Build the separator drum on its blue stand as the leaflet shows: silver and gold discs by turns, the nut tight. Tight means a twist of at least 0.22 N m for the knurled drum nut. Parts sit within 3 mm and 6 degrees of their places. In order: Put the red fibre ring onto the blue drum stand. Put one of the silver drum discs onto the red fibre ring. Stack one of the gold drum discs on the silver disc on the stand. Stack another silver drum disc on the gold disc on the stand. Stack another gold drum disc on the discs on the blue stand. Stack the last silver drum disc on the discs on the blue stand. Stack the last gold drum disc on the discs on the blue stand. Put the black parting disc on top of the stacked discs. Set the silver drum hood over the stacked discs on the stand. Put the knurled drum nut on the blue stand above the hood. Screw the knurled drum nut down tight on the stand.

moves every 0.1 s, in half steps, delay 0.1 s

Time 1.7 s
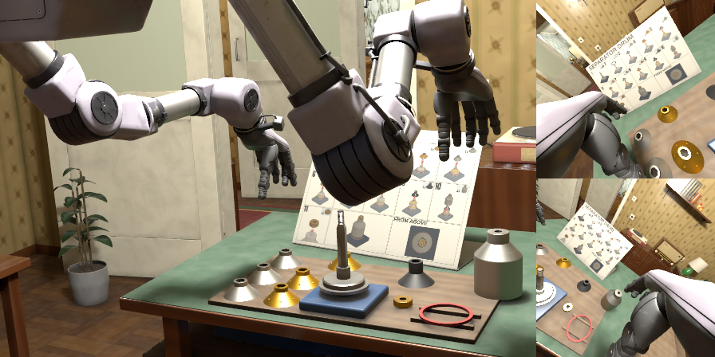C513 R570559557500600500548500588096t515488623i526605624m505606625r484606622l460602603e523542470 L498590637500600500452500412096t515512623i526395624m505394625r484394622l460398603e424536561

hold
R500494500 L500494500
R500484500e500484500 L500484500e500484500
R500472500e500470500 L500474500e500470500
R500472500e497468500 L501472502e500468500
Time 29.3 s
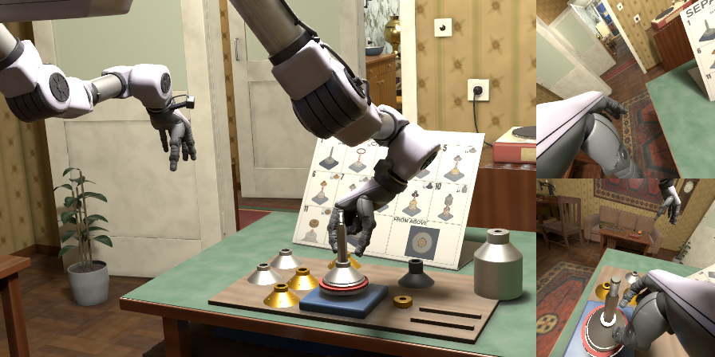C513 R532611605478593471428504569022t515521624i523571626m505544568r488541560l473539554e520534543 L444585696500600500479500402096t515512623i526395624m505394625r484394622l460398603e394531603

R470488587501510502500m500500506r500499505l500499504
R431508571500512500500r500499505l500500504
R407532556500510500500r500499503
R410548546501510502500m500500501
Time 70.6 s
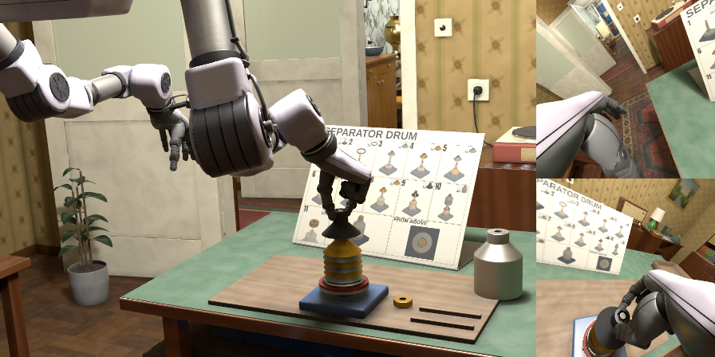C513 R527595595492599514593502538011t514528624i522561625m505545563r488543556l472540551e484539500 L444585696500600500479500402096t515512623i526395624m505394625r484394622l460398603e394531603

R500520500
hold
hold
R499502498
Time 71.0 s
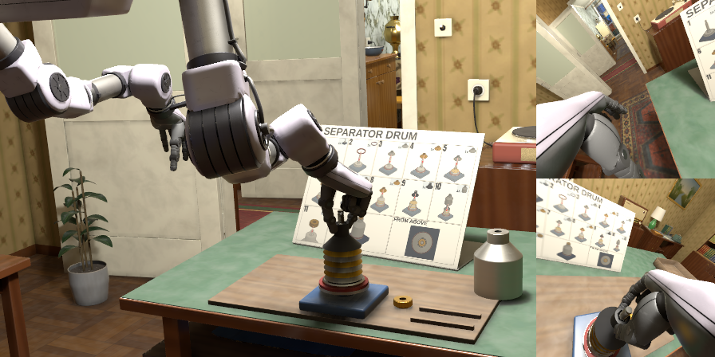C513 R527599595492599515593502538011t514528624i522561625m505545563r488543556l472540551e483540501 L444585696500600500479500402096t515512623i526395624m505394625r484394622l460398603e394531603

Rt505517495
Rt504513497i499488496
Rt501504499i500496499
R500500500t499500500i500501500
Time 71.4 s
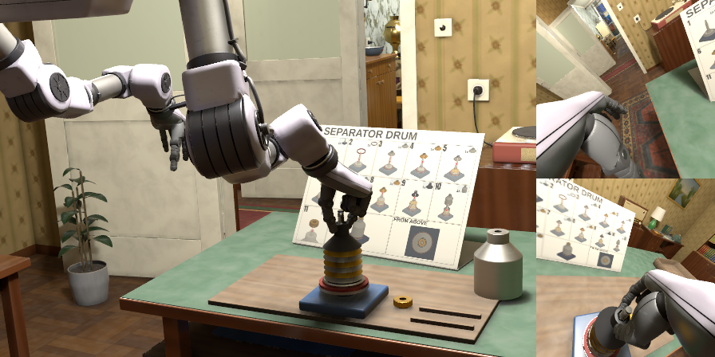C513 R527599595492599515593502538012t514527624i522562625m505545563r488543556l472540551e482540501 L444585696500600500479500402096t515512623i526395624m505394625r484394622l460398603e394531603

R500500500500498500500t500499500
hold
Rt500499500i500501500
R499494498t500497500i500503500
R499470498t501493500i501509500m500499503r500499503l500499502
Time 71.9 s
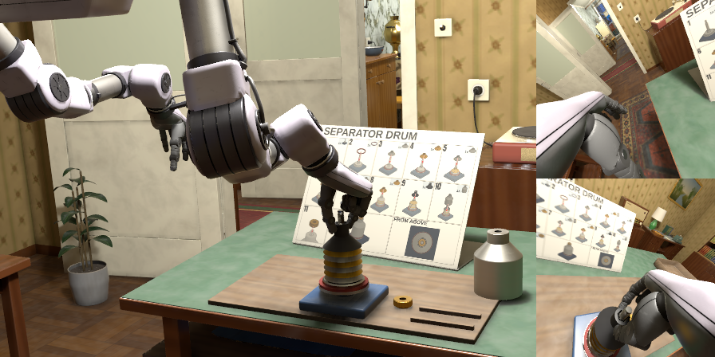C513 R527599595492599515592502539014t514525624i522564625m505545563r488543556l472540551e483540501 L444585696500600500479500402096t515512623i526395624m505394625r484394622l460398603e394531603

R500446500500502500500t501491500i501511500m500498507r500499505l501498505
R501434502i501509500m500498507r500499505l501498506
R500436500t500497500m500500506r500499505l500499505
R500458500i500502500m500500505r500499504l500500503
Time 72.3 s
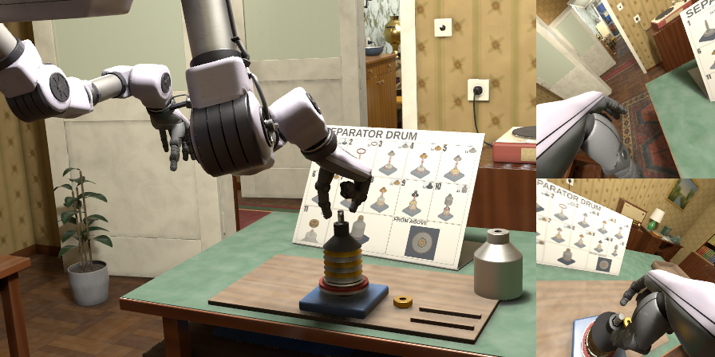C513 R527588595492599515593502538028t515517624i523575625m505543570r488542561l473538557e486538498 L444585696500600500479500402096t515512623i526395624m505394625r484394622l460398603e394531603

Rr500499504l500500502
Rm500500502
R500500500r500499501
hold
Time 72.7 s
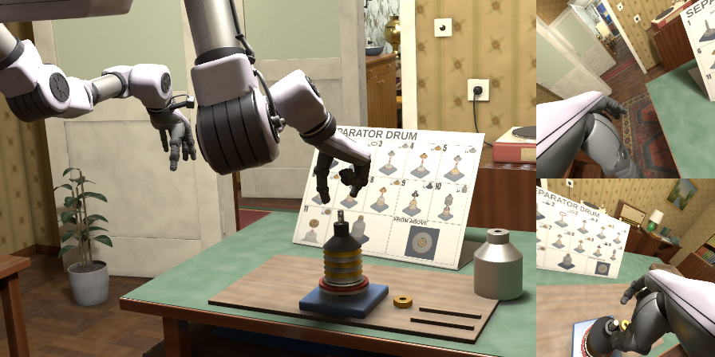C513 R527585595492599515593502538029t515516624i523576625m505543574r489540566l473538559e487538498 L444585696500600500479500402096t515512623i526395624m505394625r484394622l460398603e394531603

Rt500497501i500505501m500500504
Rt500489502i501512502m500502521
Rt500479500i502521500m500522542
Rt500477498i502520499m500555544
Rt500483497i501513498m500553526
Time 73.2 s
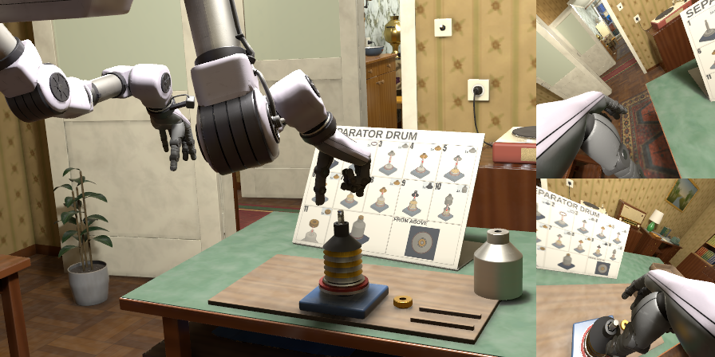C513 R527585595492599515593502538071t515496625i525597626m505567619r489540566l473538559e487538498 L444585696500600500479500402096t515512623i526395624m505394625r484394622l460398603e394531603

Ri501508498m500536507
Rm500517500
hold
hold
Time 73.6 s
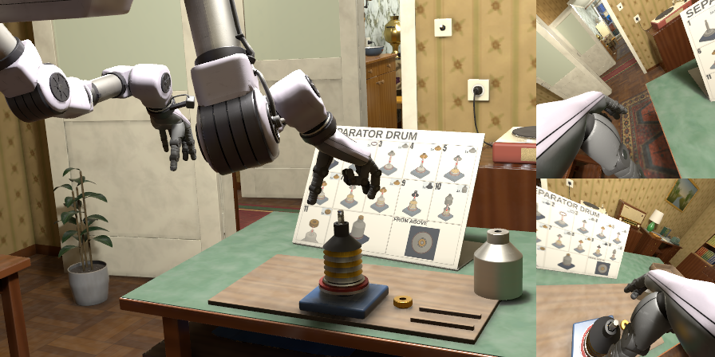C513 R527585595492599515593502538096t515488623i526605624m505606626r489540566l473538559e487538498 L444585696500600500479500402096t515512623i526395624m505394625r484394622l460398603e394531603

hold
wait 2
R534500502497498500500t500505502i500497501m500499500
R568500505496498498500t500509502i499493501m500496500
R598498508495498496500t500511501i499490501m500492500
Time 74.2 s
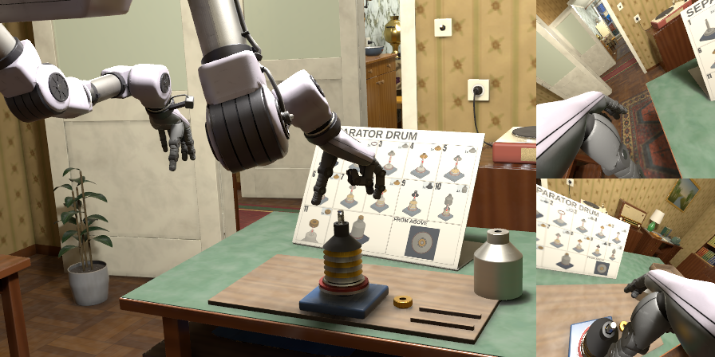C513 R531585595492599514592502539096t515490624i526603625m505606626r489540566l473538559e490537498 L444585696500600500479500402096t515512623i526395624m505394625r484394622l460398603e394531603

R606500509495498496500t500511500i499490500m500490500
R612506510494498495500t500508500i499491500m500489500
R613512509494498495500i499491500m500490500
R609520509494498495500t500503499i499490500m500490500
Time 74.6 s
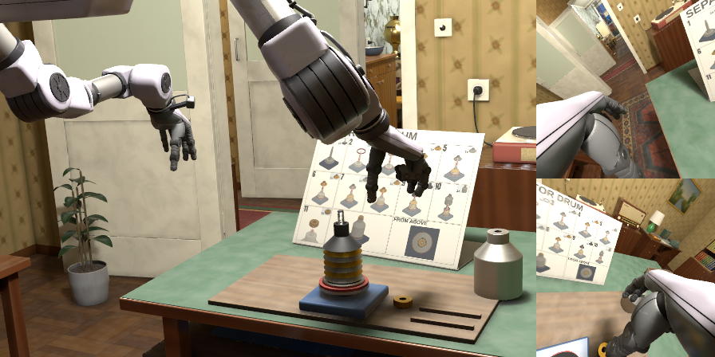C513 R556586596495599509592501540072t515503625i524588626m505592626r489540566l473538559e519526502 L444585696500600500479500402096t515512623i526395624m505394625r484394622l460398603e394531603

R609528509494498495500t500506500i499490500m500490500
R606536509494498495500t500509500i500496500m500490500
R605542507494498495500t500509500i500497500m500495500
R600544508494498495500t500499500i500498500m500499500
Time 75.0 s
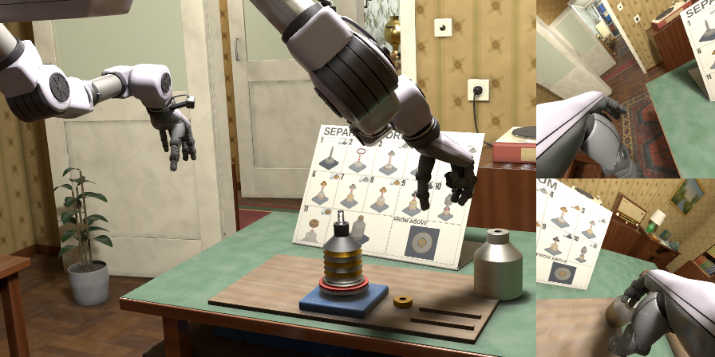C513 R579593598497600504591501542053t515512625i523580626m505580626r489540566l473538559e526525512 L444585696500600500479500402096t515512623i526395624m505394625r484394622l460398603e394531603

R600546508494498495500t500504499i500495499m500496499r500500499l500500499
R586542509495498496500t500501500i500499500m500498500r500500501l500500501
R572538507496498495500t500500499m500499500r500500501l500500501
R540528503t500502500
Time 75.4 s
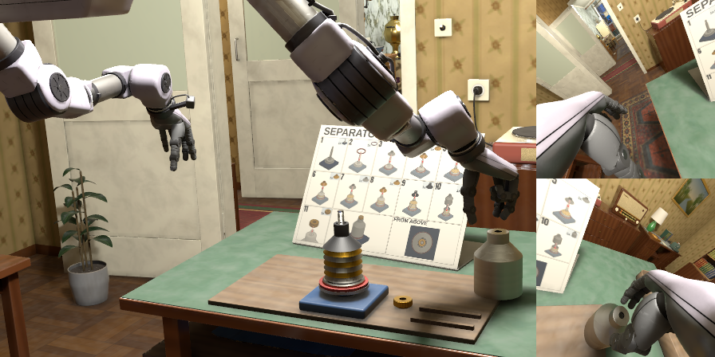C513 R596601599499600501590501543049t515514624i523577625m505578625r489540566l473538559e527528523 L444585696500600500479500402096t515512623i526395624m505394625r484394622l460398603e394531603

R513518501t500502500
R498510501
hold
hold
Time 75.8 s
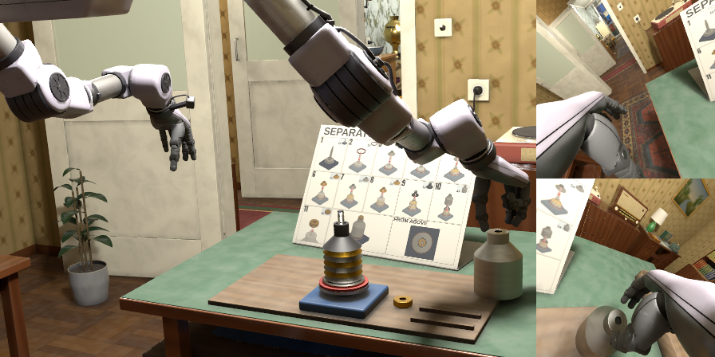C513 R600604599500600500590500543048t515515624i523578626m505578625r489540566l473538560e526529529 L444585696500600500479500402096t515512623i526395624m505394625r484394622l460398603e394531603

hold
R499512498
R499522498
R498526501
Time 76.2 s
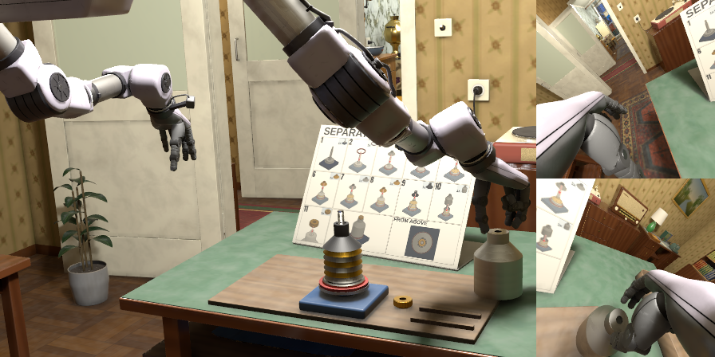C513 R600605599500600500590500543048t515515624i523578626m505578625r489540566l473538560e526530530 L444585696500600500479500402096t515512623i526395624m505394625r484394622l460398603e394531603

R500522503t500502500i500498500m500498500
R498516501t500505500i499494500m500495500
R500508500m500495500
Rt500504500i499494500m500495500
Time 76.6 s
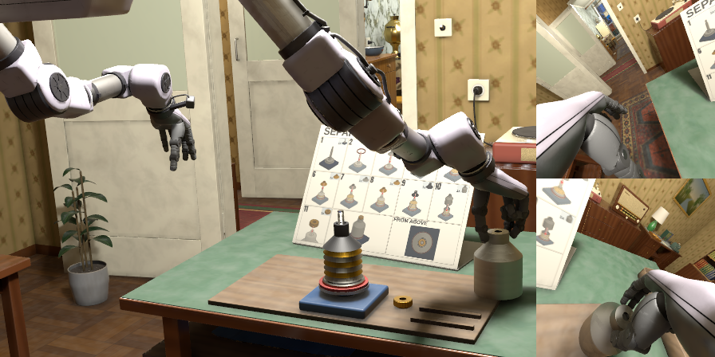C513 R599610599500600500590500543040t515519624i523573626m505574625r489540566l473538560e524531533 L444585696500600500479500402096t515512623i526395624m505394625r484394622l460398603e394531603

R500500500500498500500t500504500i499494500m500495500
R500500500498496501500t500499500i499494500m500495500
Ri500498500m500495500
R500500500500498500500t500508499i500495499m500497499r500500499l500500499
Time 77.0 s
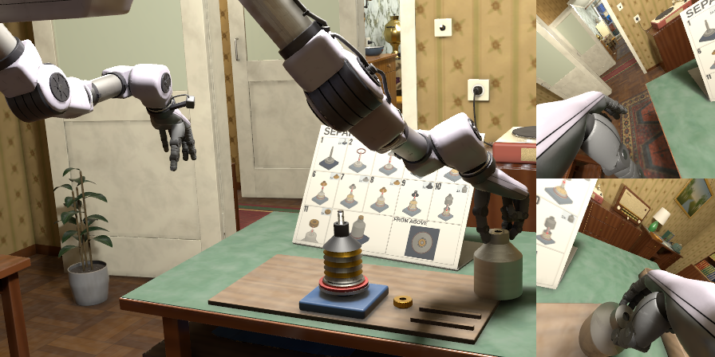C513 R599609599500600500589500545036t515519625i522569626m505570626r489540566l473538560e524531533 L444585696500600500479500402096t515512623i526395624m505394625r484394622l460398603e394531603

R499500498500496500500t501519497i499493498m500495498r500500497l500500497
R499496498t502525494i499489497m500492497
R502486499t502522494m500491496r500500497l500500497
R500466500t502523494i499486496m500488496r500500497l500500498
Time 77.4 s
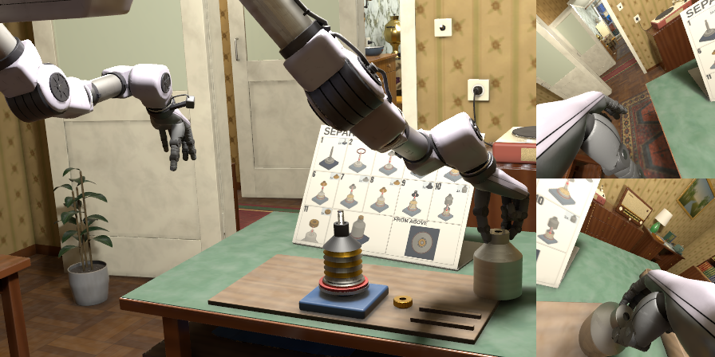C513 R599609599500600500589500546032t515522624i522568626m505570626r489540564l473538557e525531533 L444585696500600500479500402096t515512623i526395624m505394625r484394622l460398603e394531603

R497444502r500500497l500500498
R475424506r500500497l500500498
R450416510
R425420513m500489496r500501497l500501498
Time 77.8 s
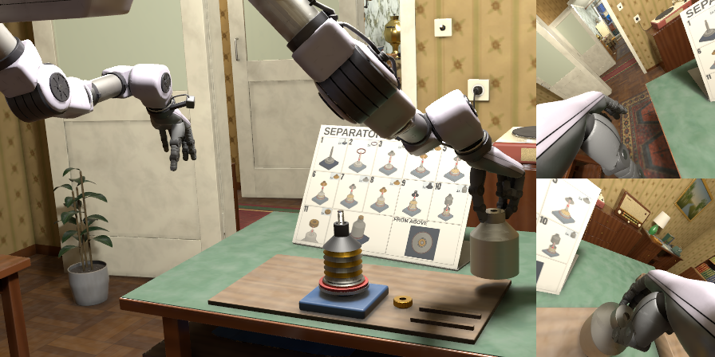C513 R594595600501600500589500546032t515522624i522568626m505569625r489540560l473538554e529525522 L444585696500600500479500402096t515512623i526395624m505394625r484394622l460398603e394531603

R412430515
R404436518
R404438518r500501499l500501498
R403438517
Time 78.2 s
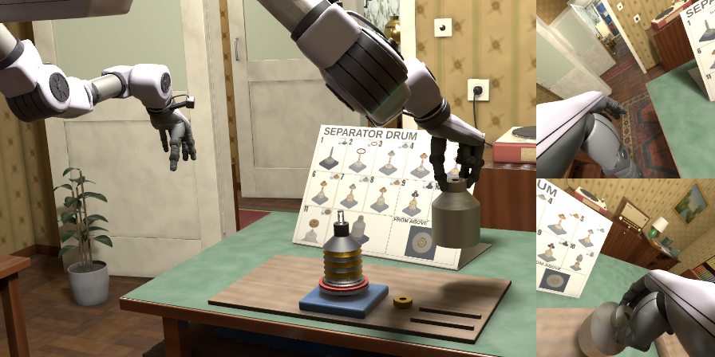C513 R575581603501600500589499546032t515522624i522568626m505569625r488541557l473539552e529523513 L444585696500600500479500402096t515512623i526395624m505394625r484394622l460398603e394531603

R403438517500502503500
R404438518r500501499l500501499
R404438518
R402442512
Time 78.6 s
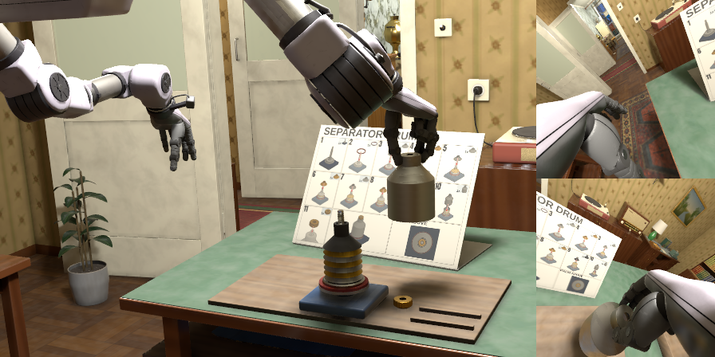C513 R558570606500600500589500545032t515522624i522568626m505569625r488542556l472540551e524527513 L444585696500600500479500402096t515512623i526395624m505394625r484394622l460398603e394531603

R400446502
R403464477
R407480454
R419496440
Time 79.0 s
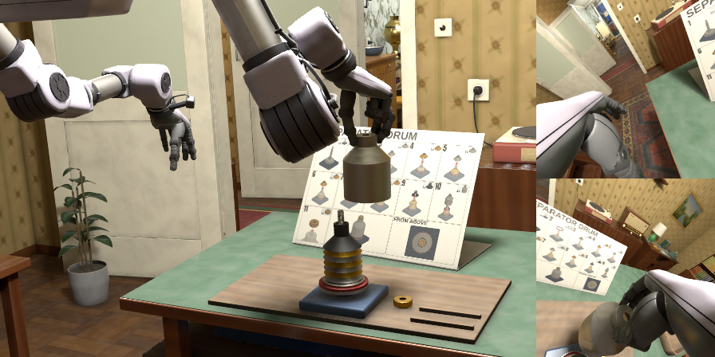C513 R536561603500600500589500545032t515522624i522568626m505569625r488543556l472540550e501540515 L444585696500600500479500402096t515512623i526395624m505394625r484394622l460398603e394531603

R434502444
R461506464
R485508486
hold
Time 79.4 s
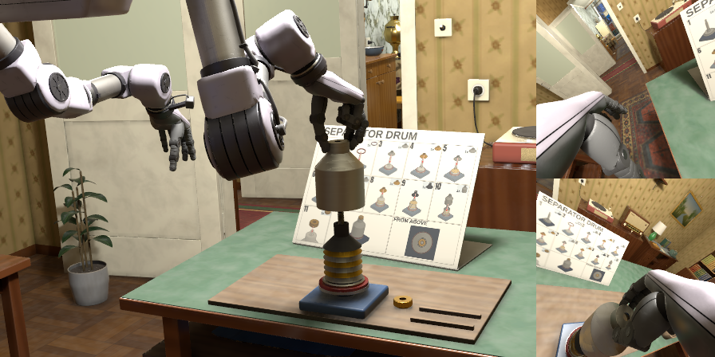C513 R527562595500600500589500545032t515522624i522568626m505569625r488543556l472540550e488542510 L444585696500600500479500402096t515512623i526395624m505394625r484394622l460398603e394531603

hold
R500500500
hold
R501504502
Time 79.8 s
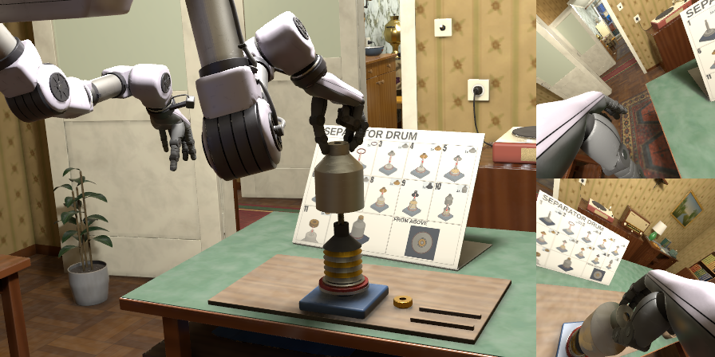C513 R527562595500600500589500545032t515522624i522568626m505569625r488543556l472540550e487542509 L444585696500600500479500402096t515512623i526395624m505394625r484394622l460398603e394531603

R500532503499500498500
R498564504498500497500
R497590502
R500598500
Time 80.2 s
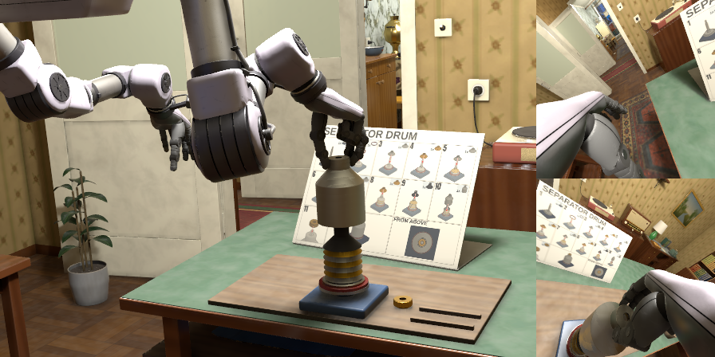C513 R526574596501600498589500545032t515522624i522568626m505569625r488543556l472540550e482543509 L444585696500600500479500402096t515512623i526395624m505394625r484394622l460398603e394531603

R502596499
R500580500
R498550501
R500522500
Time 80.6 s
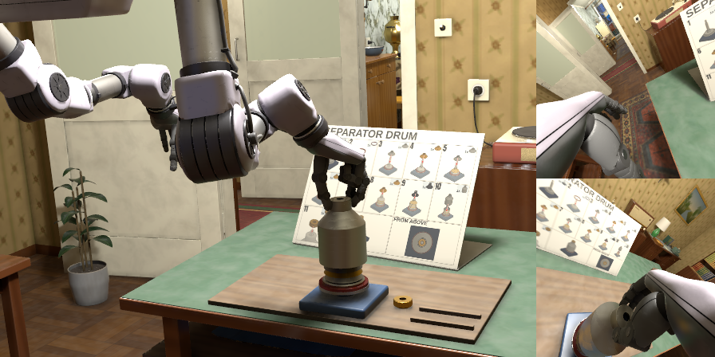C513 R526590596501600498589500545032t515522624i522568626m505569625r488543556l472540550e479543507 L444585696500600500479500402096t515512623i526395624m505394625r484394622l460398603e394531603

hold
hold
hold
R500506500
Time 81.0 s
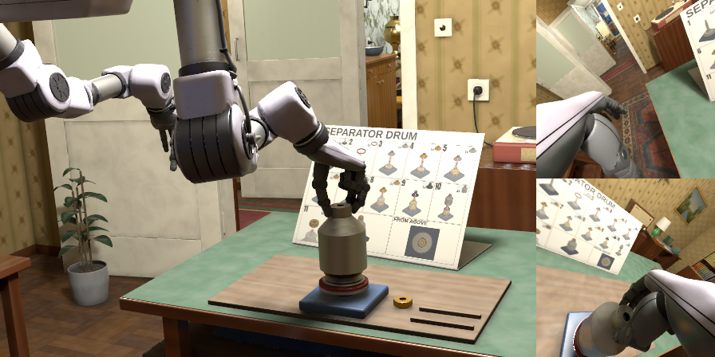C513 R526591596501600499589500545032t515522624i522568626m505569625r488543556l472540550e478543507 L444585696500600500479500402096t515512623i526395624m505394625r484394622l460398603e394531603

R500514500
R498518501
R500518503
R501518502
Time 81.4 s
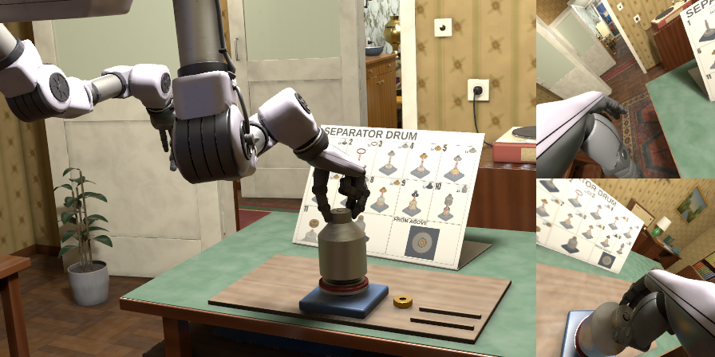C513 R526595596501600499589500545032t515522624i522568626m505569625r488543556l472540550e477543508 L444585696500600500479500402096t515512623i526395624m505394625r484394622l460398603e394531603

R500518500
R500514500
R500510500
hold
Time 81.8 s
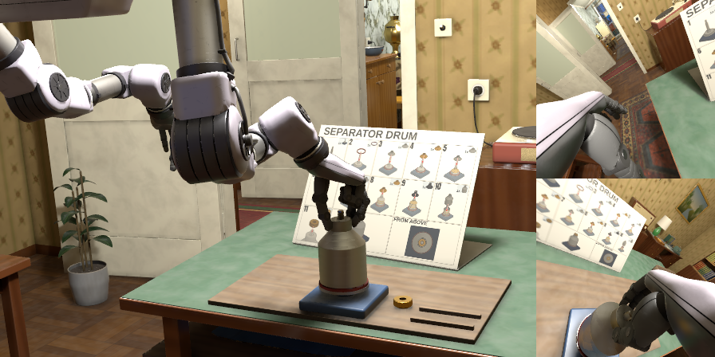C513 R526598596501600499589500545032t515522624i522568626m505569625r488543556l472540550e477543508 L444585696500600500479500402096t515512623i526395624m505394625r484394622l460398603e394531603

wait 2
Rt502512498i500494499m500494499
Rt500499500i500499500m500499500
Ri500501500m500501500
hold
Rt500500499i500501500m500501500
Rt500499500i500501500m500501500
R500498500t500496500i501505500m500505500
R502492499t500498500m500502499r500499503l500499503
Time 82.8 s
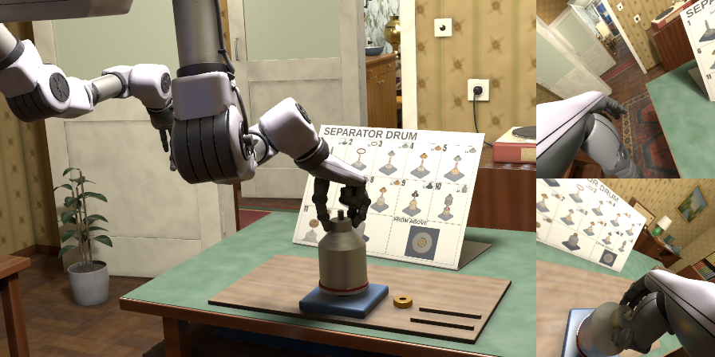C513 R526598596501600499589500545039t514518624i523571626m505572626r488543556l472540550e477543508 L444585696500600500479500402096t515512623i526395624m505394625r484394622l460398603e394531603

R509466488500492500500t500498500i500505500m500504500r500499505l500499504
R517444480500482500500t501500500m500502500r500498506l501498505
R533460473500472500500t501501500r500499505l500498505
R547498476500464500500r500499504l500499504
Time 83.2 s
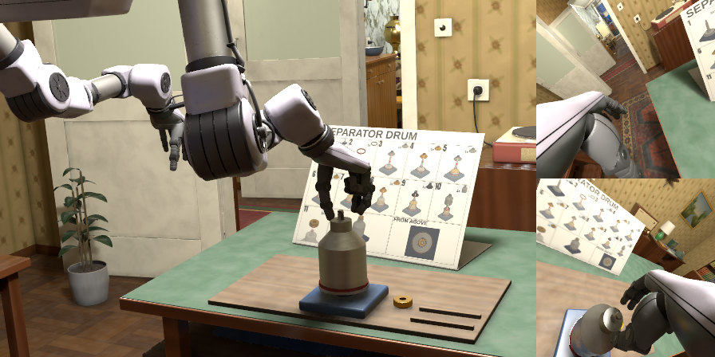C513 R529590593501600499585499553044t515517624i523576626m505576626r489541562l473538555e482541503 L444585696500600500479500402096t515512623i526395624m505394625r484394622l460398603e394531603

R553538481500460500500t500501500r500500503l500500503
R553564488501462502500r500500502
R554582492501460502500
R557590493501460502500
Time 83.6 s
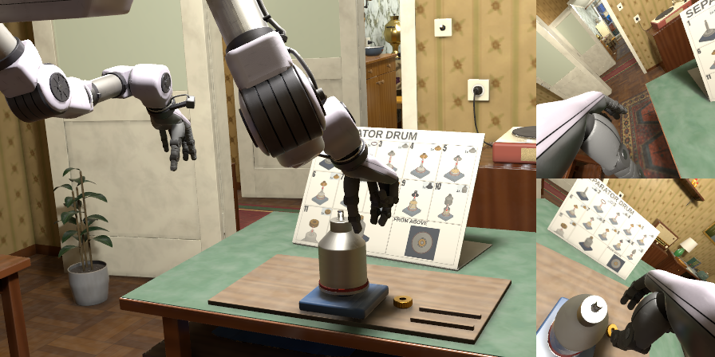C513 R541602589501600499564500577043t515518624i523576626m505576626r489540565l473538559e504531495 L444585696500600500479500402096t515512623i526395624m505394625r484394622l460398603e394531603

R552592494501462502500
R547596493501464502500
R536590496501468502500
R528582497500472500500
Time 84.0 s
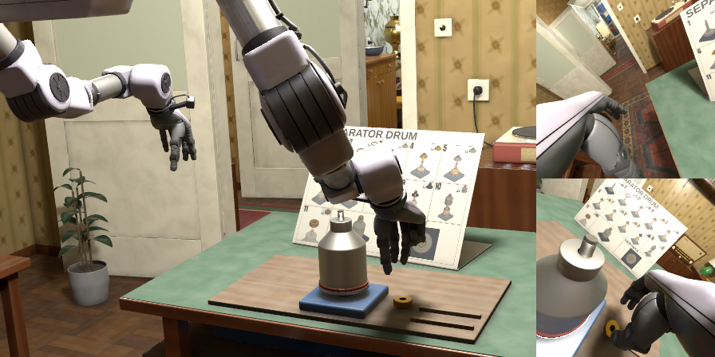C513 R550621588500600499542501591043t515518624i523576626m505576626r489540566l473538559e508533503 L444585696500600500479500402096t515512623i526395624m505394625r484394622l460398603e394531603

R516556498502482499500
R504528499
hold
hold
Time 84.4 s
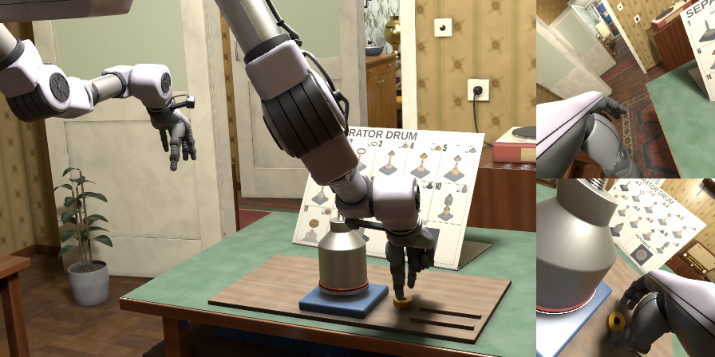C513 R553629588500600500535500594043t515518624i523576626m505576626r489540566l473538559e508535508 L444585696500600500479500402096t515512623i526395624m505394625r484394622l460398603e394531603

R500500500
hold
R500502500
R500512500
R500520500
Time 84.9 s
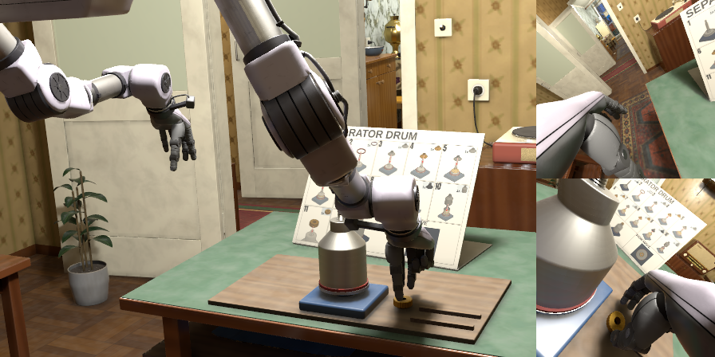C513 R553629588500600500535500594043t515518624i523576626m505576626r489540566l473538559e508536509 L444585696500600500479500402096t515512623i526395624m505394625r484394622l460398603e394531603

R500524500
R501522502t500502500i500497500m500498500
R500516500t500505500i499494500m500495500
Ri499493500m500495500
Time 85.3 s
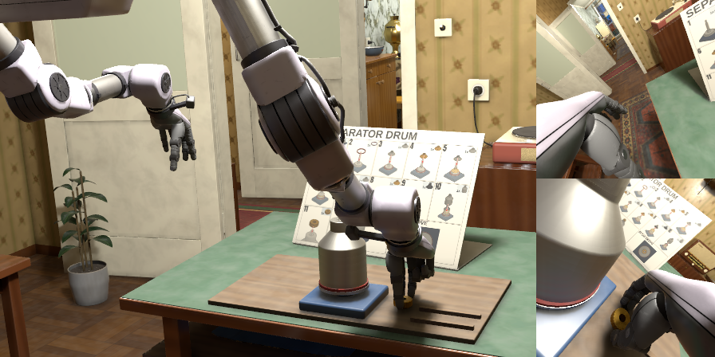C513 R553634588500600500535500594039t515520624i523573626m505574626r489540566l473538559e507537512 L444585696500600500479500402096t515512623i526395624m505394625r484394622l460398603e394531603

R500502500t500504500i499493500m500494500
R501500502500498500500t500504500i499493500m500494500
R500500500500496500500t500504500i499493500m500494500
R500500500t500499500i500498499m500494500
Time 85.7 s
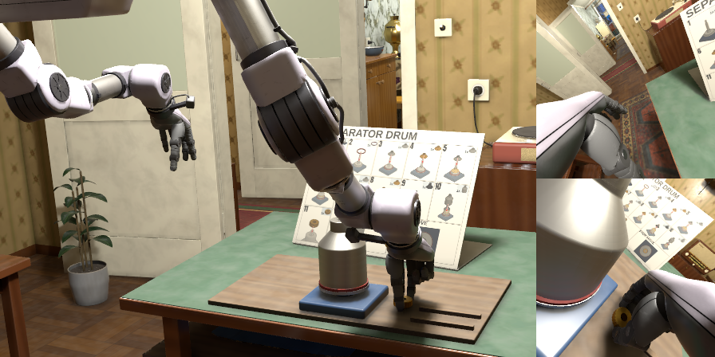C513 R552634588500600500534500594030t515522625i522567626m505567626r489540566l473538559e507537512 L444585696500600500479500402096t515512623i526395624m505394625r484394622l460398603e394531603

R500500500498498501500m500497500
R500500500498498501500t501510498i499492498m500497498
R500496500500498500500t501520496i499489498m500494497r500500497l500500497
R502490499
